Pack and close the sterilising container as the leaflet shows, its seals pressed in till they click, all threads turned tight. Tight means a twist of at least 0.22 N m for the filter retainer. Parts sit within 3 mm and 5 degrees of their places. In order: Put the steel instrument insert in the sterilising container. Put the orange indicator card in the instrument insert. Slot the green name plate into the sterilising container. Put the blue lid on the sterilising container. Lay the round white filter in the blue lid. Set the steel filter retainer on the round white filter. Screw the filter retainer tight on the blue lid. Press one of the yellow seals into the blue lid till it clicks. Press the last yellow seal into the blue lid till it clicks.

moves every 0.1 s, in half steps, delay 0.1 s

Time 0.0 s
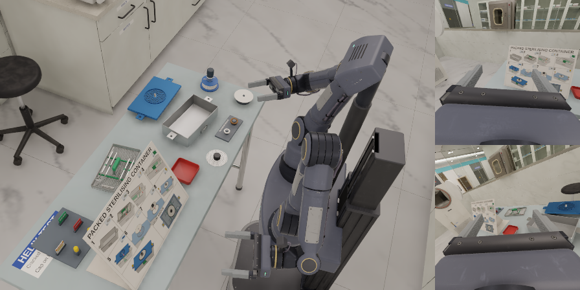C550 R554780547403507475478530593110e625720509 L525783383401507509510510599110e585718425

hold
R500496500 L500494500
R500484500e500484500 L500484500e500484500
R500468500e499466502 L500468500e499466496
R500454500e500456500 L500456500e500456500
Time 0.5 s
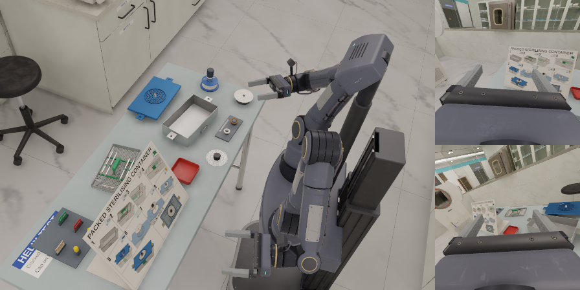C550 R554777547403507475478530593110e626719508 L525781383401507509510510599110e585717426

R502446501e502460488 L502446501e502458513
R502448501e502462488 L502448501e502460513
R500456500e501460496 L500456500e501460503
R500460500e501458504 L500460500e501458496
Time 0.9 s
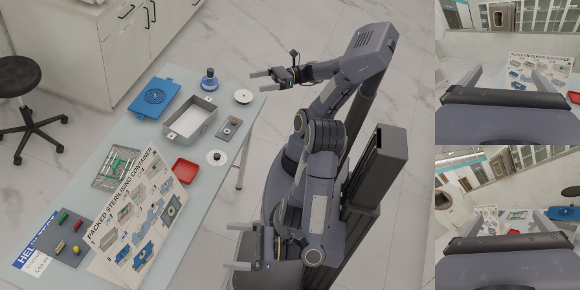C550 R554767547403507475478530593110e626710506 L525770383401507509510510599110e585707428

R500460500e499456504 L500458500e499458497
R500460500e499458502 L500460500e499458497
R500460500e499460502 L500460500e501460498
R500460500e499458502 L500460500e501458498
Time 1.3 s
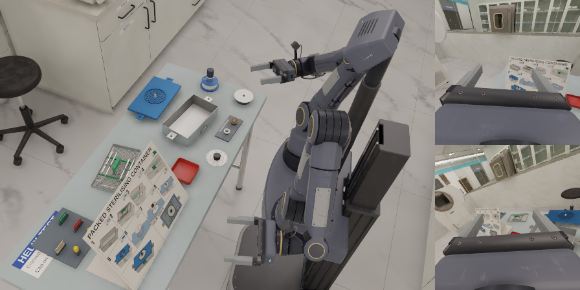C550 R554758547403507475478530593110e626701507 L525761383401507509510510599110e585698428

R500466500e499456510 L502466501e498458489
R500480500e497464516 L500480500e496468482
L500492500
hold
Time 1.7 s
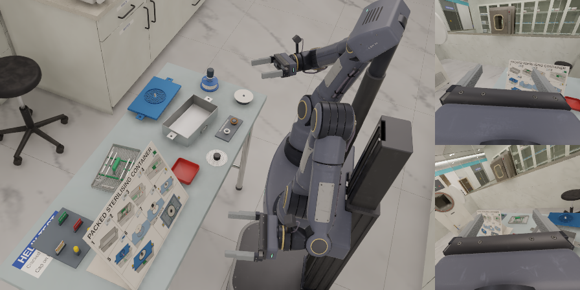C550 R554752547403507475478530593110e625692509 L525755383401507509510510599110e585690426

R502500501
hold
hold
B502502499
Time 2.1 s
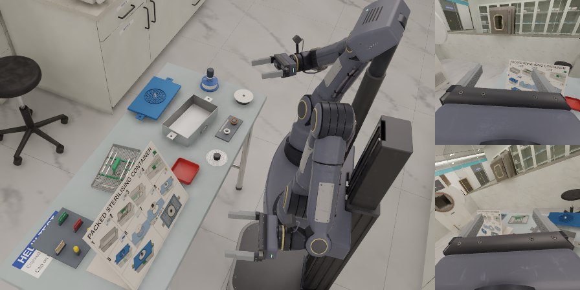C550 R554752547403507475478530593110e625692509 L525756383401507509510510599110e585690425

B507506498
B514513495
B521520493
B528526490
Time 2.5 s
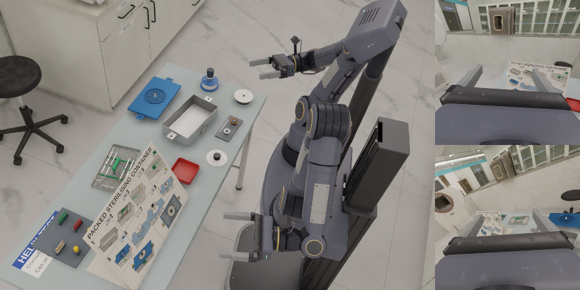C550 R551752545403507476479530593110e622692507 L520755382401507510511510599110e581690424

B535531488
B540536486
B545540485
B549544483
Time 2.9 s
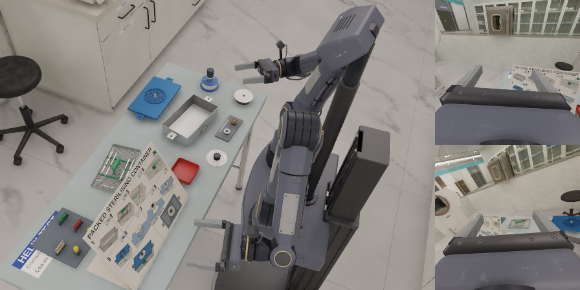C550 R535752537402507480483530594110e607692498 L498755375401507514514510598110e563690416

B551545482
B550545483
B550545483
B550545483
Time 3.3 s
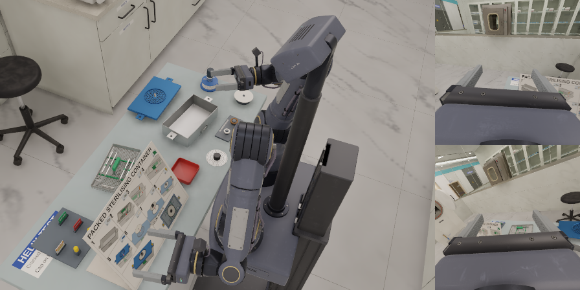C550 R512752528401507485488530595110e582692485 L467756368402507519519510598110e535690405

B547542484
B543538485
B539535486
B534531488
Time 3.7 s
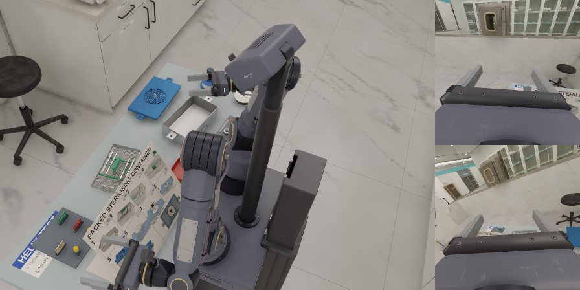C550 R491752520401507490492530595110e559692473 L438756362403507524524510597110e507690397

B527525491
B520518493
B513512495
hold
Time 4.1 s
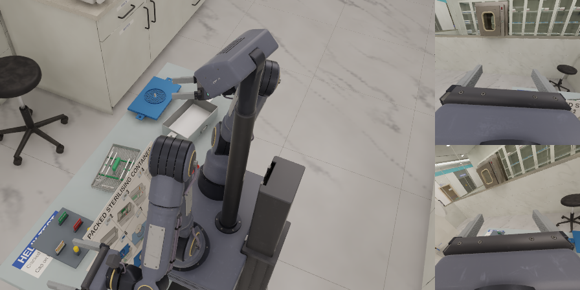C550 R480752516401507492495530595110e544692467 L422756360404507526527510596110e491690392

hold
hold
hold
hold
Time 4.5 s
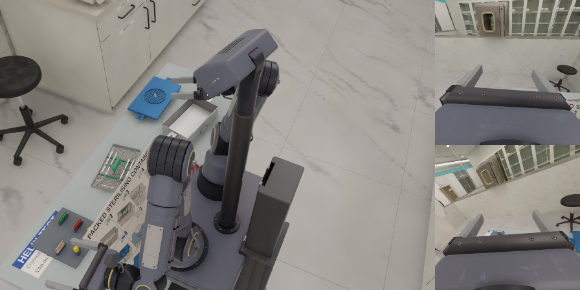C550 R480752516401507493495530595110e543692466 L422755360404507526527510596110e489690392

R484518497501490492460
R470540494503480484460
R454564493506470475460
R441584488509460467500
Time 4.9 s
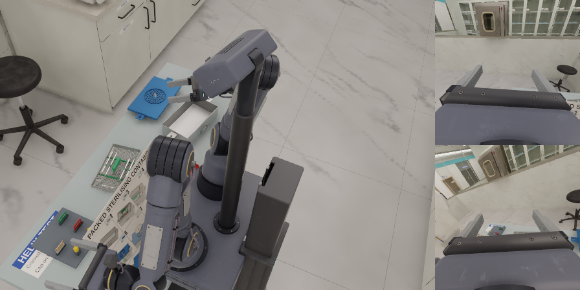C550 R475758515403515483488529595109e544691472 L422755360404507526527510596110e489690392

R434594484514454465460
R436594484517454463460
R438594483520454465469
R438594483524454468500
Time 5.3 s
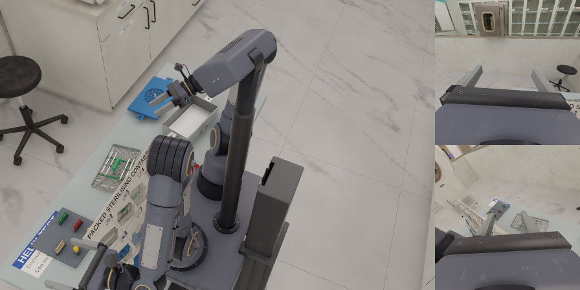C550 R461778512421542455463526589051e544693499 L422755360404507526527510596110e489690392

R437592487527454471500
R436592489530454474500
R438590490531456477500
R438590490534456480500
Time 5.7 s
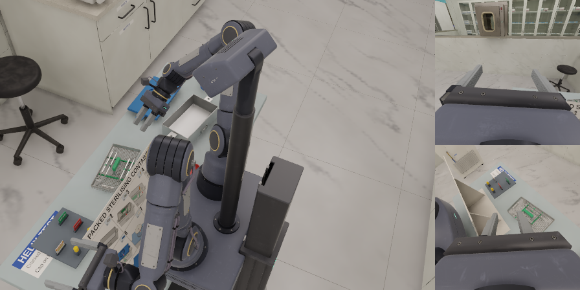C550 R447798509450565443438519576042e532703526 L422755360404507526527510596110e489690392

R437592491536454483500
R441590493537456485500
R442592495540454488500
R446592498541454493500
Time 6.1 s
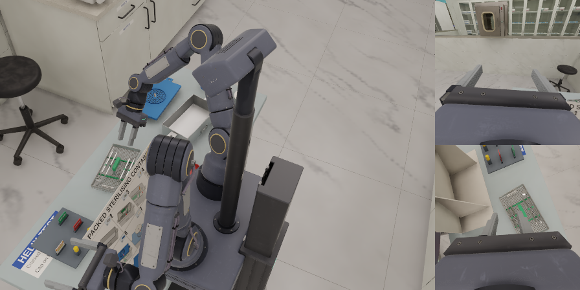C550 R434818507478584451417511555042e507714535 L422755360404507526527510596110e489690392

R454590499537458496500
R462586500534460499500e410546472
R476568502527470501500
R492542504516482501500
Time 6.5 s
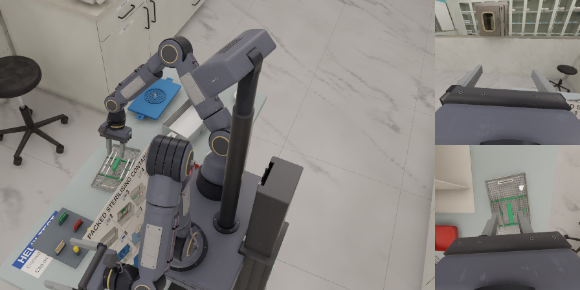C550 R424838507494595470404502528042e483724530 L421756360404507526527510596110e489690392

R499520502508490503500
hold
hold
hold
hold
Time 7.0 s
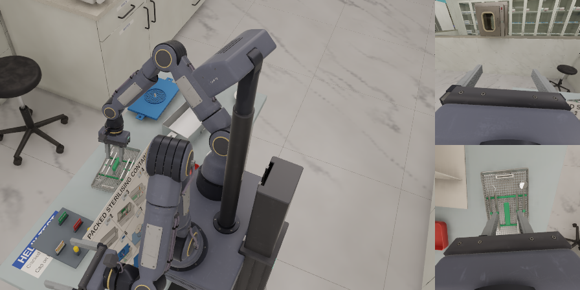C550 R423842508494597475403500522042e478727528 L421756360404507526527510596110e489690392

hold
hold
R504498499
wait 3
R502510501
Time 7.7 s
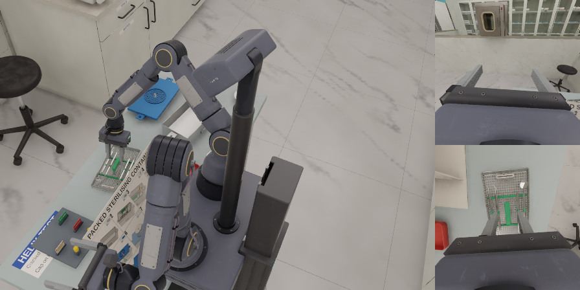C550 R423842508494597474403500523042e478726528 L421756360404507526527510596110e489690392

R502524501
R501534503
R501536503
R502532501
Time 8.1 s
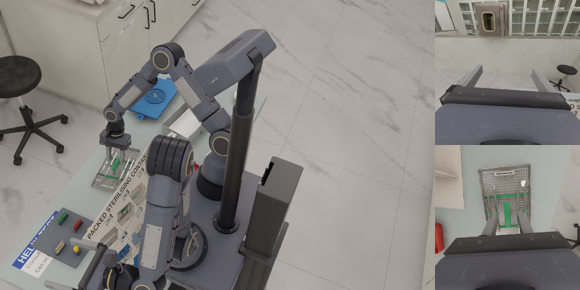C550 R423847508494597474403500523042e476729528 L421756360404507526527510596110e489690392

R502524501
R502512501
hold
hold
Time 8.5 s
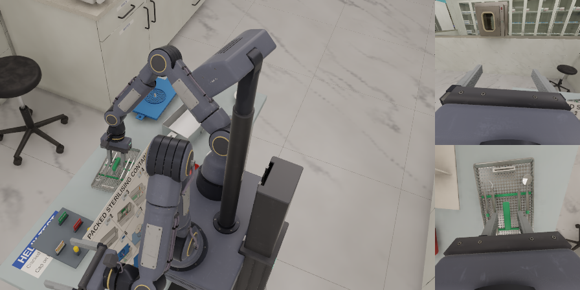C550 R423852508494596474403500522042e474733529 L421756360404507526527510596110e489690392

R503500499502500501460
R503500499502500501460
R502498501500500500460
R502498501
R502498501500500500462
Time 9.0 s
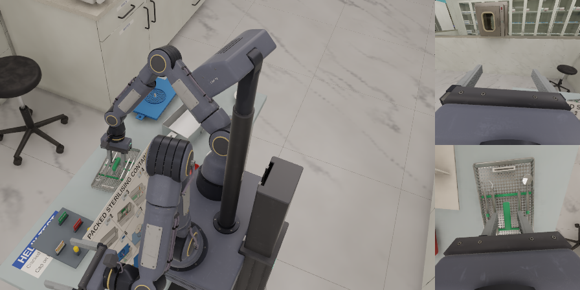C550 R423852508494597475403500523038e474733529 L421756360404507526527510596110e489690392

hold
hold
hold
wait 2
R502480501500496500500
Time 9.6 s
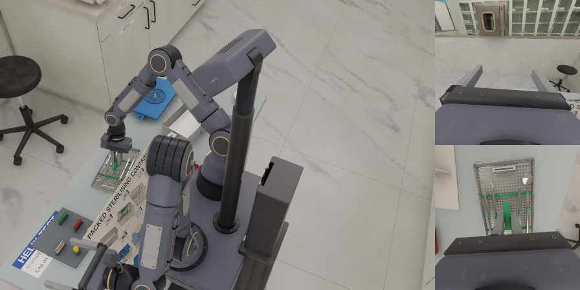C550 R423852508494597475403500522014e474733529 L421756360404507526527510596110e489690392

R503458503500488500500
R512438515500468500500
R524428529500448500500
R535434546500438500500
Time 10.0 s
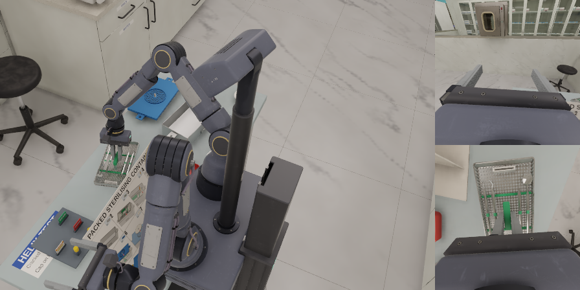C550 R425843511499597475400500506014e478729529 L421756360404507526527510596110e489690392

R542442557500434500500
R548454563500436500500
R550462565500438500500e541496529
R553466569500434500500
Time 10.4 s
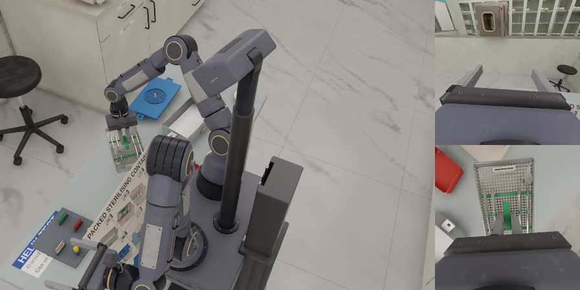C550 R434831523511597477409500458014e487725534 L421756360404507526527510596110e489690392

R553470569500436500500
R553474569500436500500
R553476569500436500500
R556478570500434500500
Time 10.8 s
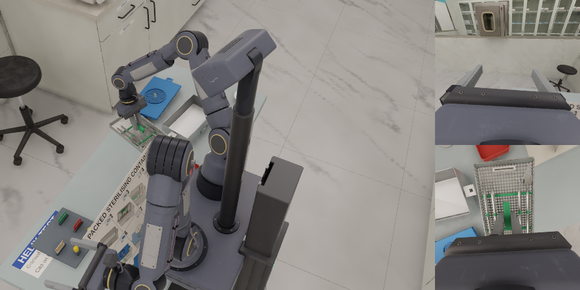C550 R445826538520597484439500421014e495723539 L422755360404507526527510596110e489690392

R556478570501436498500
R556480570501436498500
R557482568500434500500
R560486567500436500500
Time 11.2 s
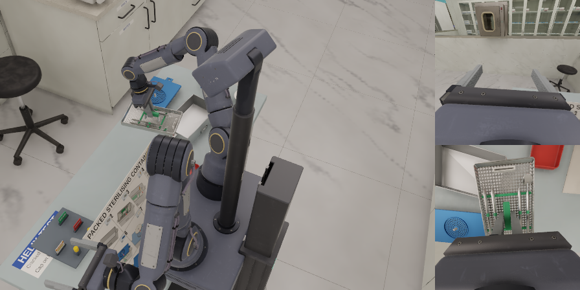C550 R457822554526597496484500401014e504721541 L422755360404507526527510596110e489690392

R560488567500436500500
R560490567500434500500
R560494565500436500500e551490507
R562502561501436498500e551494507
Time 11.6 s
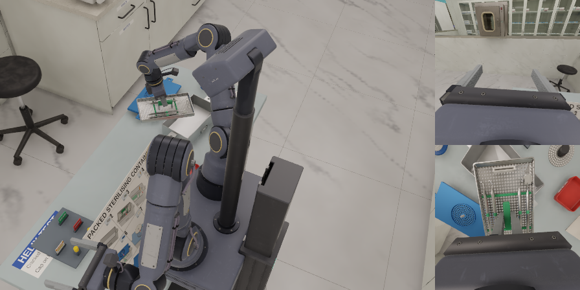C550 R470820568524597508531500405014e514718541 L422755360404507526527510596110e489690392

R565512558503434499500
R559526543502438501500
R555536529500440500500
R539534511500456500500
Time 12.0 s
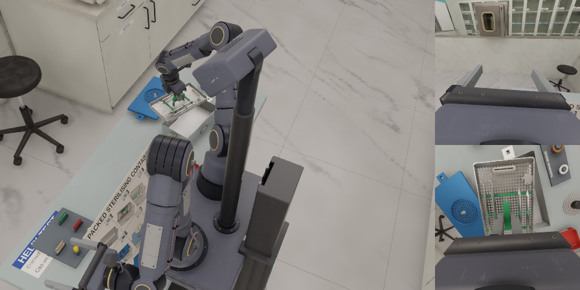C550 R483825580518597519572500430014e524716542 L422755361404507526527510596110e489690392

R522526499500470500500
R508514496
R503504497501496498500
hold
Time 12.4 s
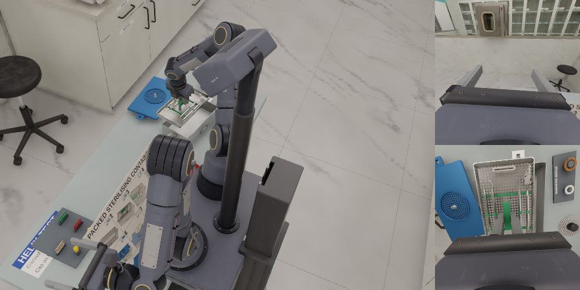C550 R487830580514597521584500445014e527717543 L422755360404507526527510596110e489690392

hold
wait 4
R499494497
hold
R501496498
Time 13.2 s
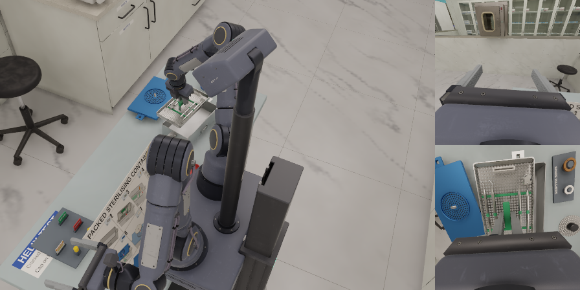C550 R487830580515597522584500445014e527717543 L422755361404507526527510596110e489690392

hold
R504498495
R515502488
R525506483
R533508477
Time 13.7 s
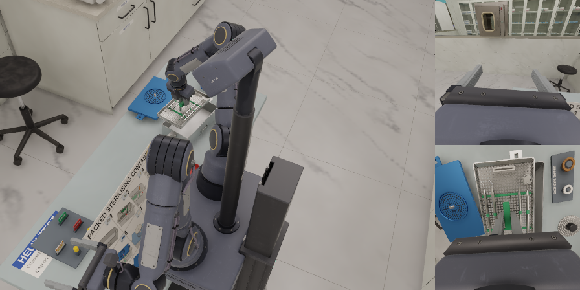C550 R488831579514597522584500445014e527717543 L422755361404507526527510596110e489690392

R534512476
R528516480
R515518488
R506524494
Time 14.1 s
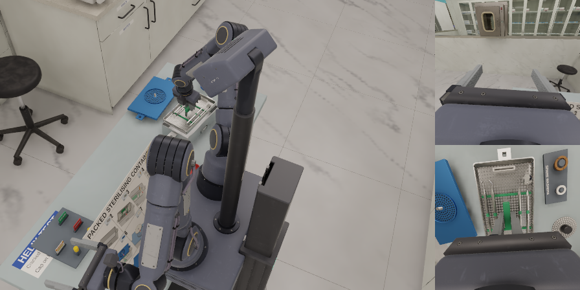C550 R494835575514597522584500445014e529715542 L422755360404507526527510596110e489690392

R503530499
R501542498
R501550498
R501544498e489534526
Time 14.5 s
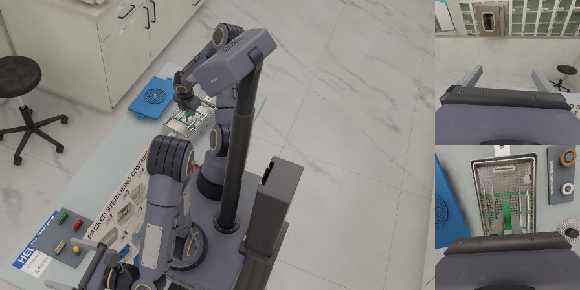C550 R495843575515597522584500445014e526720545 L422755360404507526527510596110e489690392

R501532498e494526519
R503520499
R501512498
R501506498
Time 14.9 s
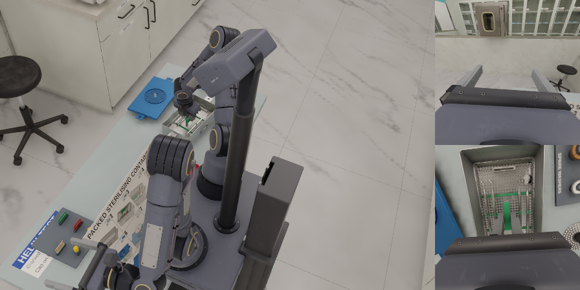C550 R495850575515597522584500445014e524725550 L422755361404507526527510596110e489690392

hold
hold
R501498498500500500517
hold
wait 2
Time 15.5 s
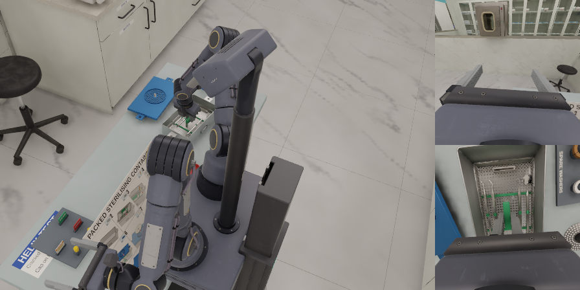C550 R495851575515597521584499445014e524726550 L422755360404507526527510596110e489690392

hold
hold
hold
hold
R503480499
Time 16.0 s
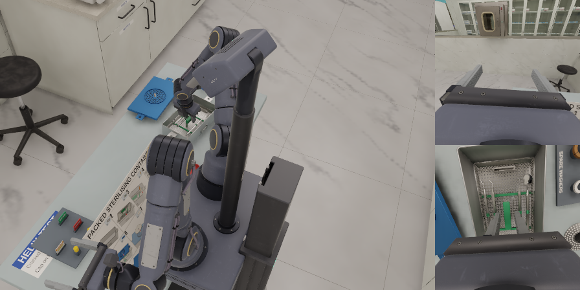C550 R495851575515597521584499445031e524726550 L422755360404507526527510596110e489690392

R501462496
R494446487499500502500
R484442473495498502493
R464448450492498504500
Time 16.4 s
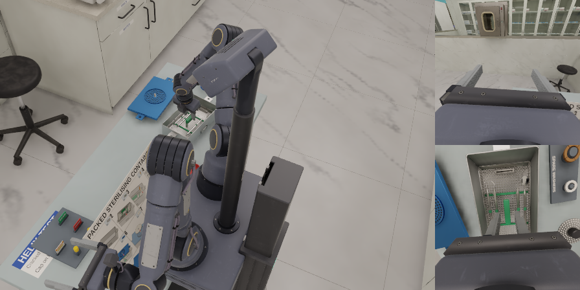C550 R494842573514597521584500445031e526721547 L422755360404507526527510596110e489690392

R447460425492498506500
R437474411491498508500
R437484407489496507500
R437490407489496507500e475502500
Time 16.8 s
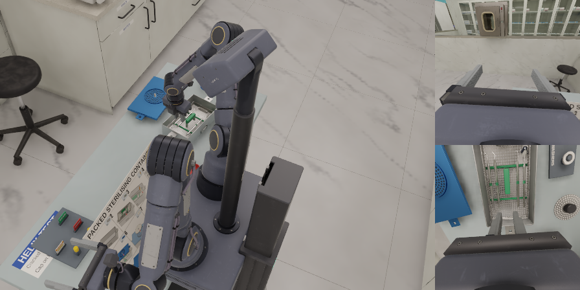C550 R482835557509598515585500447024e525715541 L422755360404507526527510596110e489690392

R435494406490498505500
R435498406490498505500
R435498406489498507500
R435498404489496507500
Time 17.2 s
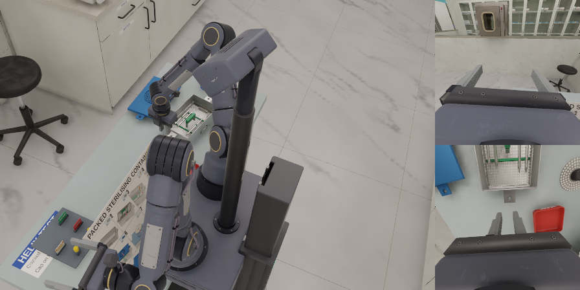C550 R468834537505600508586500449024e517716541 L422755360404507526527510596110e489690392

R437500407489496507500
R437502407489498507500
R437500405489498507500e442524497
R439500407490498505500
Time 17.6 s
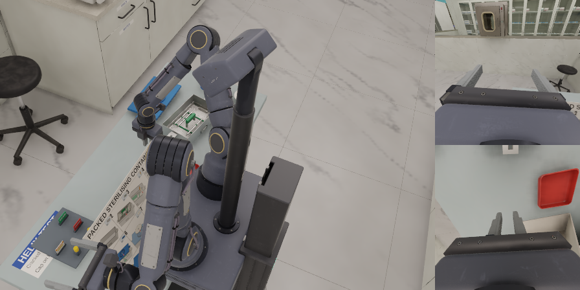C550 R454834517500600500587500450024e505719540 L422756360404507526527510596110e489690392

R439500407490496505500
R435500404489496507500
R439500407489498507500
R439500405489498507500
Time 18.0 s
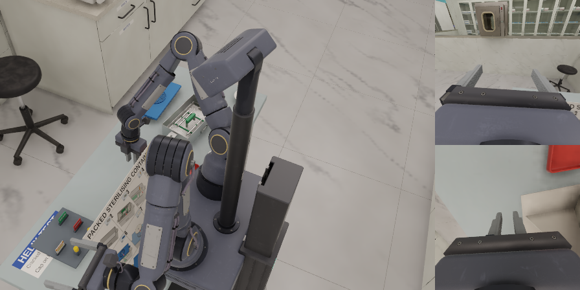C550 R440835497496600493588500452024e491724537 L421756360404507526527510596110e489690391

R439498405489498507500e439530473
R439498407489498507500
R440498408490496505500
R439498405490496505500
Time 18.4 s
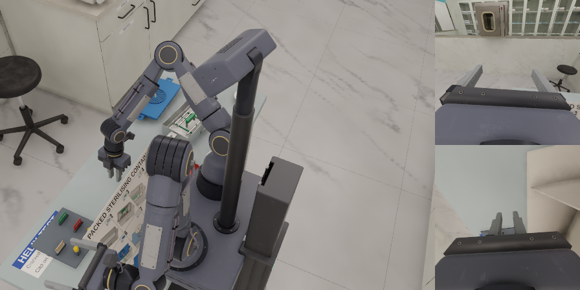C550 R427835477493599485589500454024e478730531 L421756360404507526527510596110e489690391

R439498405489498507500
R439498405489498507500
R439498405489496507500e449538451
R440500408490496505500e452542450
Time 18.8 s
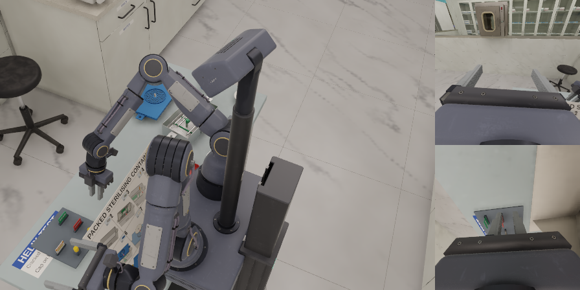C550 R413835456490597477590499456024e466736521 L421756360404507526527510596110e489690392

R439502405489498507500e454544444
R440504403489498507500e455544438
R444508409490498505500e460546438
R447518412490498505500e462552437
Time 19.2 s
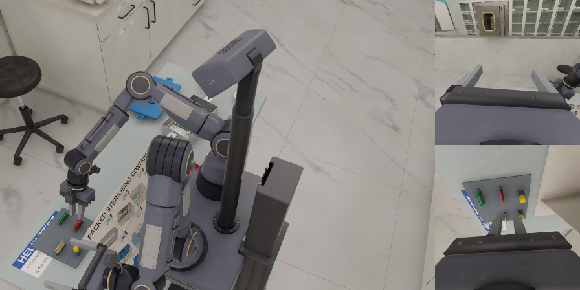C550 R400836436487594470591499458024e456746509 L421756360404507526527510596110e489690392

R452526423492498506500e469554441
R467528447494498506500
R484524471494500504500
R495514490
